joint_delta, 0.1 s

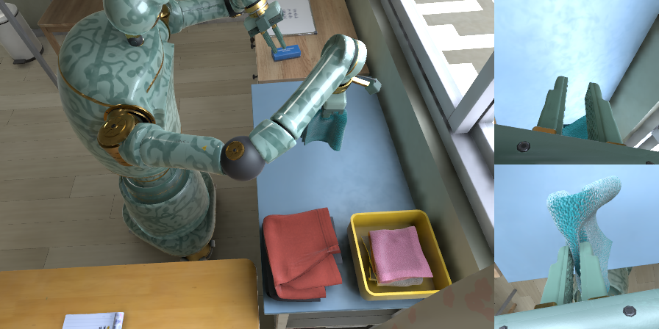R joints 117 27 -78 70 147 -128 -84, 612 -151 1028, 0 19 -98, -7 -98 -19, 9. L joints 85 37 -40 126 124 -137 29, 512 139 1012, 46 -28 -84, 88 0 48, 20. Torso joints 193. Base. Camera 433 -745 1695, -4 55 -83, 100 -2 -6

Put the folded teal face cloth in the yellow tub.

R500501501501501500499493 L502499498500500500502500 B516485498
